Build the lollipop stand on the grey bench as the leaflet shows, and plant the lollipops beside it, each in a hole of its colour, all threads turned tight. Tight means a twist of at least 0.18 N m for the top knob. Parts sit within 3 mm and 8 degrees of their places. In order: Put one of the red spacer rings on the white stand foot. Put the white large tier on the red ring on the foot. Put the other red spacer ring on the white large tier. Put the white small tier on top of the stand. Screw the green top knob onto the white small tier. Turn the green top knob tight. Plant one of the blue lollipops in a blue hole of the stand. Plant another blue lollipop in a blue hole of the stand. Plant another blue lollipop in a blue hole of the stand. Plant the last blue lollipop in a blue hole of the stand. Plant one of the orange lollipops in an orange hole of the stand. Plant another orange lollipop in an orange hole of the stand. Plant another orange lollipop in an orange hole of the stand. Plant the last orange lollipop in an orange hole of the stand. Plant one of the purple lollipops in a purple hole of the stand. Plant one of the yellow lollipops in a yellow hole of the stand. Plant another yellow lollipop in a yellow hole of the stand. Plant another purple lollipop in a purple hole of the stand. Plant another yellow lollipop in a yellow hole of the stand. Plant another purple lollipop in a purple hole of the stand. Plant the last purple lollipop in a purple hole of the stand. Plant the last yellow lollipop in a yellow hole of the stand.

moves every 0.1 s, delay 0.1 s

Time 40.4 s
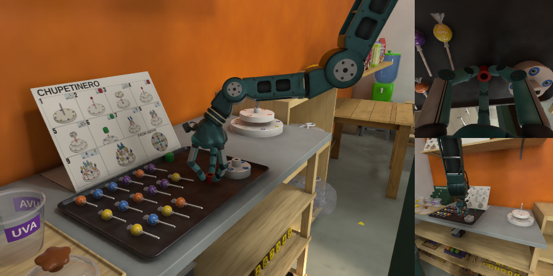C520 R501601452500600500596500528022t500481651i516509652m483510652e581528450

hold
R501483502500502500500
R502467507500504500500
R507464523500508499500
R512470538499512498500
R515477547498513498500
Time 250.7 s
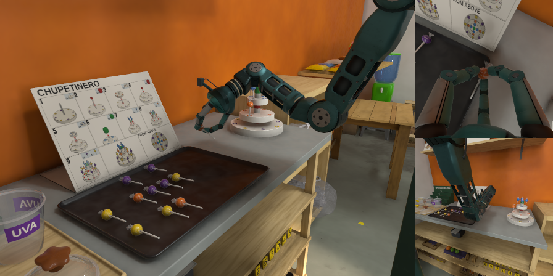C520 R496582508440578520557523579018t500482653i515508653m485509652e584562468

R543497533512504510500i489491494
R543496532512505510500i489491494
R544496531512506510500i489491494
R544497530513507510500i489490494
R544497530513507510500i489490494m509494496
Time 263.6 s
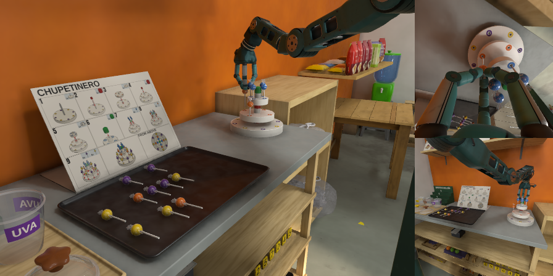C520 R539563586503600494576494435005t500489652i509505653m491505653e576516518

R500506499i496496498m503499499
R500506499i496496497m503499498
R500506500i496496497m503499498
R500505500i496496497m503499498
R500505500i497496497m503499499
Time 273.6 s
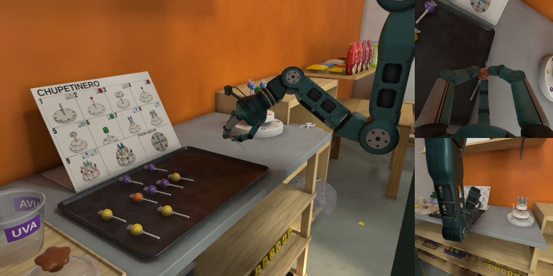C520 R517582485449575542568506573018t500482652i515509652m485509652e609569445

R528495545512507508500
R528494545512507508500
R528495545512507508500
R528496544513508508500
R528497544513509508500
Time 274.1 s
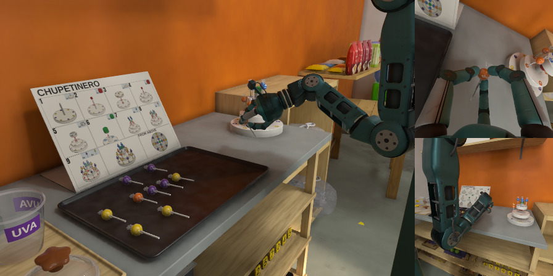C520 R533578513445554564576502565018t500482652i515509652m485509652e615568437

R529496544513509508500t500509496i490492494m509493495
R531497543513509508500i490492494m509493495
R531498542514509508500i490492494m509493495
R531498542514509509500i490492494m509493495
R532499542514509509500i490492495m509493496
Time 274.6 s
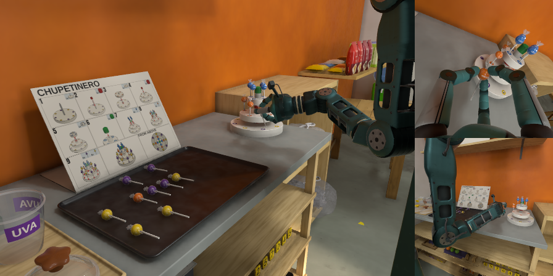C520 R550576536450527582585501552018t500482652i515509652m485509652e612568435

R533501542515510510500i490492495m509493496
R532503541517511511500i490492494m509493495
R530507538517511511500i490492494m509493495
R523511528514509508500i490492494m509493495
R513513516509506505500i490492494m509493495
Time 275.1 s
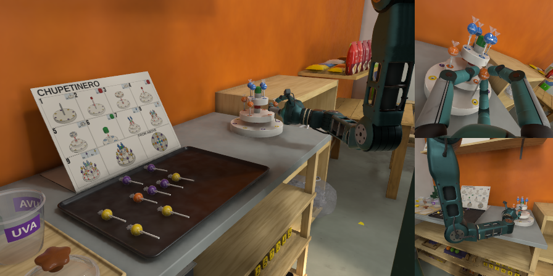C520 R567577558464493593593506537018t500482652i515509652m485509652e609569445

R505511506505503503500i490492494m509493495
R501507501i490492494m509493495
R500503499500501500500i490492494m509493495
Ri490492494m509493495
R499500500i490492494m509493495
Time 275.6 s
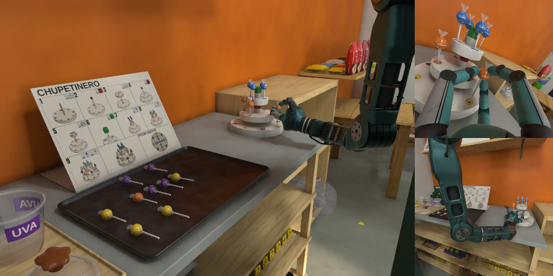C520 R570581561468486594594507533018t500482652i515509652m485509652e608569451

Ri490492494m509493495
Ri490492494m509493495
R500500500i490492494m509493495
Ri490492494m509493495
R501502501i490492494m509493495
R501504501i490492494m509493495
R500505501i490492494m509493495
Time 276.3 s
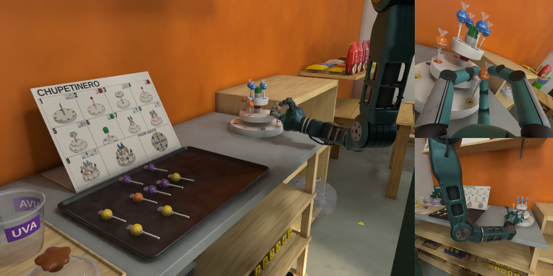C520 R570582561468486594594507533018t500482652i515509652m485509652e608569451

R500506501i490492494m509493495
R500506500i490492494m509493495
R500506500i490492494m509493495
R500506500i490492494m509493495
R500505499i490492494m509493495
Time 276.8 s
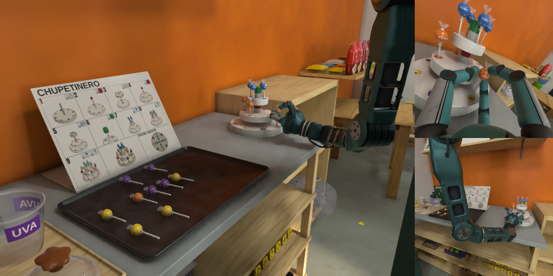C520 R570585562468486594594507533018t500482652i515509652m485509652e608569452

R500505499i491492494m509493495
R500504500i491492494m509493495
Ri491492495m509493496
R500500500i491492495m509493495
Ri491492495m509493495
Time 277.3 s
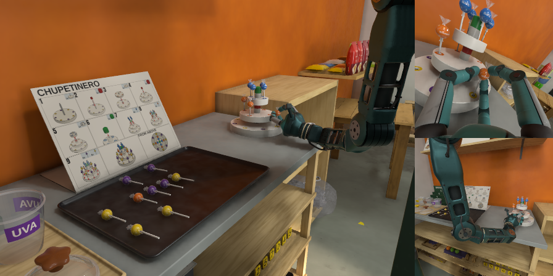C520 R570587561468486594594507533018t500482652i515509652m485509653e608569453

Rt500508496i492493496m507494496
Rt500503499i497497499m503497499
Rt500499500i501500500m499500500
Rt500499500
Rt500498500i501501500m499501500
Rt500498500i502501500m498501500
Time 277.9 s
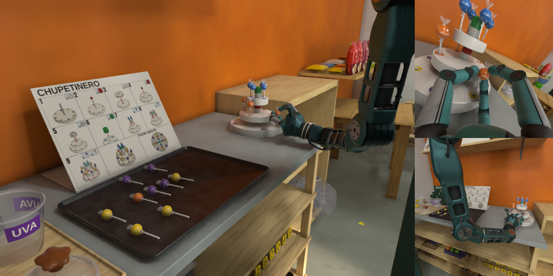C520 R570587561468486594594507533021t500480653i516509653m484509653e608569453

Rt500497500i503502500m497502500
Rt500499500
Ri501501500m499501500
hold
hold
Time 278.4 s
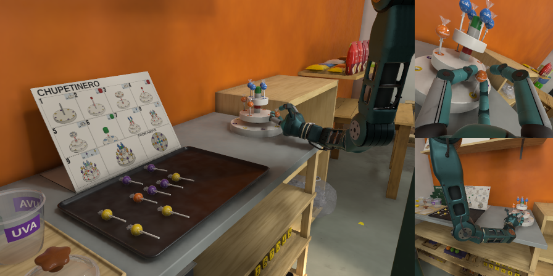C520 R570587561468486594594507533027t500478653i519511653m481511653e608569453

R501502496499500499500
R503503491496500499500
R501500485491498500500t500497500i503502500m497502500
R496495481487495501500
R481492481485488506500t500497500
R466492485486479512500
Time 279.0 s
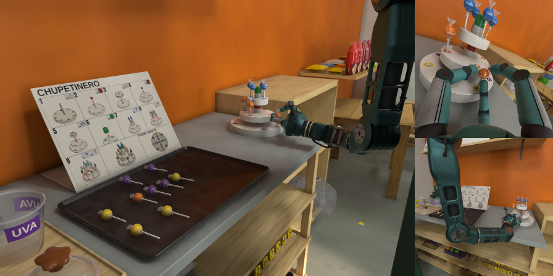C520 R569587556465497594593511535032t500476653i521512653m479512653e609569445

R461492493487475517500
R466492500487476520500
R475494506481482516500
R485499510473487507500
R493502510469492497500
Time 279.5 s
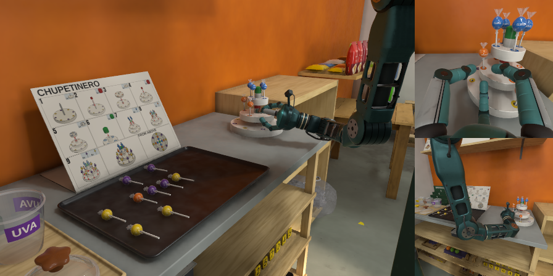C520 R552583551434504575569544558034t500474653i522513653m478513653e608568457

R500503509468497490500
R507501509469502486500
R512498511470505484500
R516495512471506482500
R518493512472507480500
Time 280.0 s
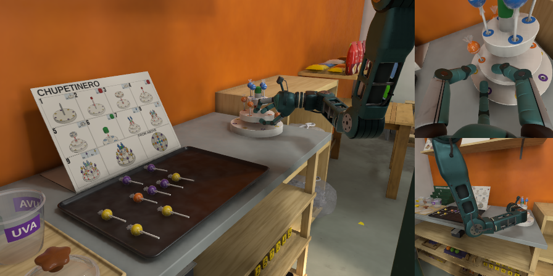C520 R552585557436555553574561527034t500474653i522513653m478513653e607567465

R520492512473508478500
R521492510475508477500
R522491507476508476500
R521490504477508475500
R514494502482508479500
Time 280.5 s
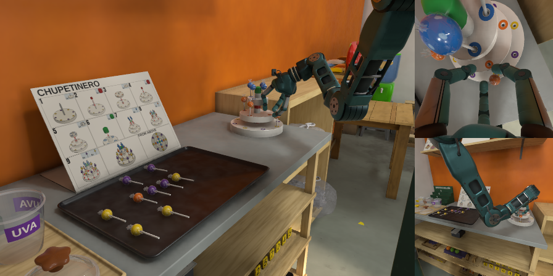C520 R564582562472593523595530492035t500474653i522513653m478513653e604559487

R508500500488508485500
R503505498494505491500
R501506499t500502500i498499500m502499500
R500504499t500506500i495497500m505497500
R500502500
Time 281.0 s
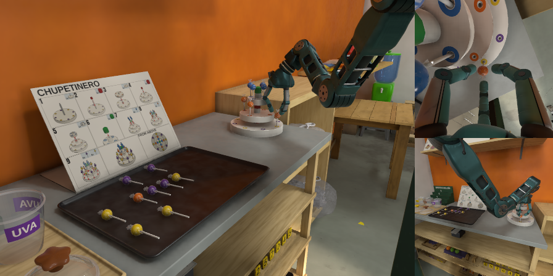C520 R569582561497600505597504478034t500475653i522513653m478513653e599552496

Rt500506500i495497500m505497500
Rt500506500i495497500m506497500
Rt500505500i495497500m506497500
Rt500506500i495497500m506497500
Rt500506500i495497500m506497500
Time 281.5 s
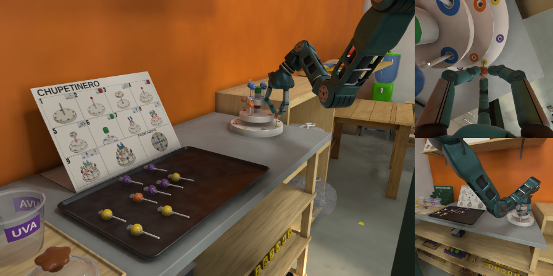C520 R569583561497600505598504478016t500484653i515508653m486508653e599553495

Rt500505500i495497500m506497500
Rt500500499i495497500m502499499
Rt500499499i495497499
Rt500502499m504498498
Rt500507498i496497497m508495496
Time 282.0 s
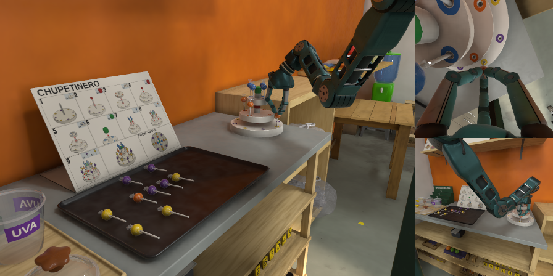C520 R569583561497600505598504478007t500487653i509505653m489507654e599553495

Rt500506498i495497497m509495496
hold
hold
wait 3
R499500501
hold
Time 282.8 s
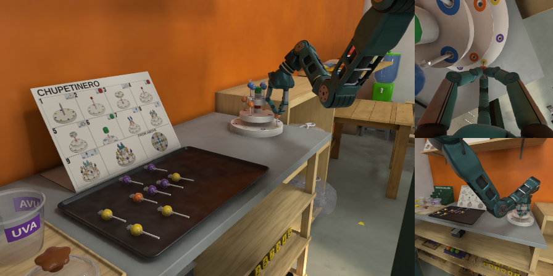C520 R569583561497600505598504478006t500488653i509505653m489506654e599553495

hold
hold
R500487500
R502474502500500501500
R513468512499497506500
R522469524498495510500
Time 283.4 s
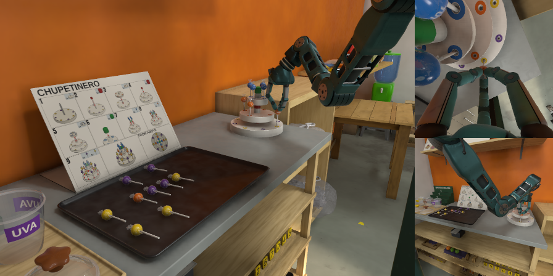C520 R570577562497600505598504478005t500489653i508505653m489506654e599551498

R515470536500500508500
R499472543501506502500
R481477543500506498500
R469482540498503496500
R468493526497499496500
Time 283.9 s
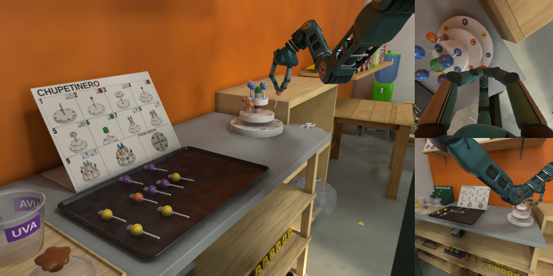C520 R572562581488599504596513476004t500489653i508505653m490506654e601534514

R474502511498497496500
R486507503499498497500
R495506500
R499505499
hold
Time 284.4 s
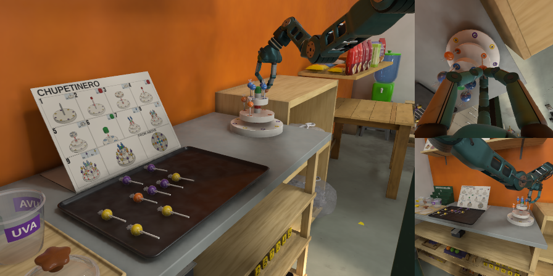C520 R561562587494600499597506478005t500489653i508505653m490506654e594522521

hold
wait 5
R501500500
hold
hold
hold
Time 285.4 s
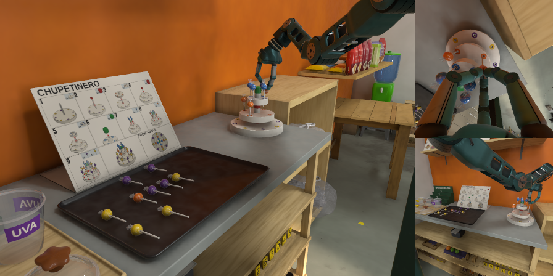C520 R561563587494600500597506478005t500489653i508505653m490506654e594522521

R500501499
R501503499
R502504499
R503504500
R503505500
R503505499
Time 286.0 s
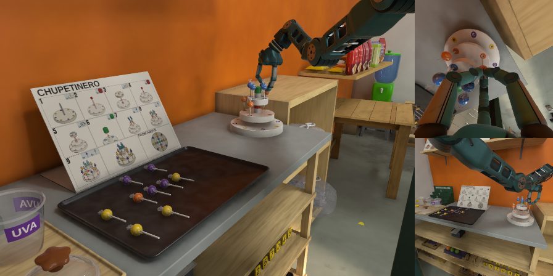C520 R562564587494600500597506478005t500489653i508505653m490506654e594524520

R501505499
R500505500
R499506500
R499506500
R499506500
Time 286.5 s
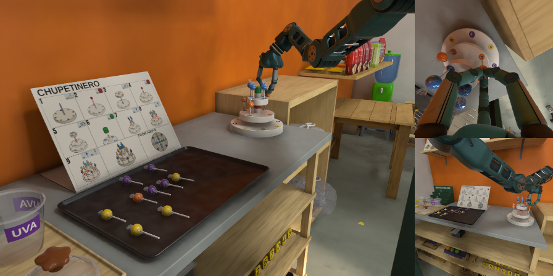C520 R563567587494600500597506478005t500489653i508505653m490506654e595525520

R500506500
R500505500
hold
hold
Ri496497498m506496497
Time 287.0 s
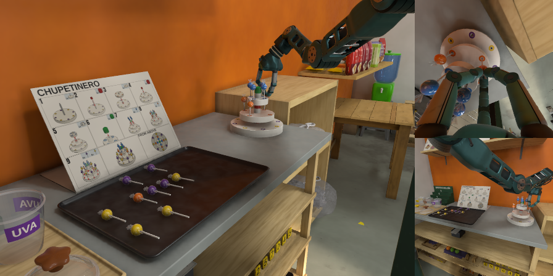C520 R562570587494600500597506478004t500489653i508505653m490506654e595525519

Rt500502499i498499499m503498499
Rt500499500i501500500m499500500
hold
Rt500498500i502501500m498501500
Rt500497500i502501500m498501500
Rt500495500i504502500m496502500
Rt500492500i507504500m494503499
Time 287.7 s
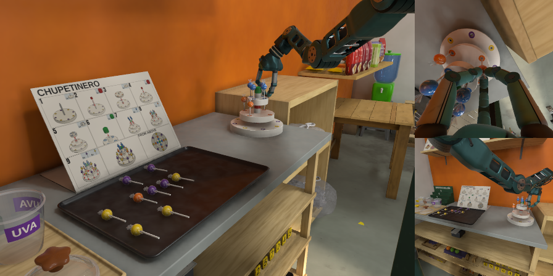C520 R562570587494600500597506478009t500487653i510506653m488507654e595525519

Rm496502499
Rt500498500
hold
R501490501t500498500i504502500m497502500
R502475502501499501500t500497500
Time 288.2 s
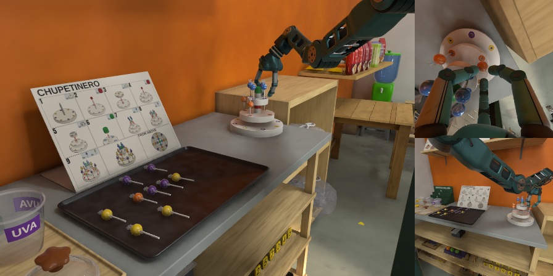C520 R562570587494600500597506478022t500480653i516509653m484510653e595525519

R501461501502497504500
R499453499503494506500
R490456489503492506500
R478465476502492506500
R469478466501491504500
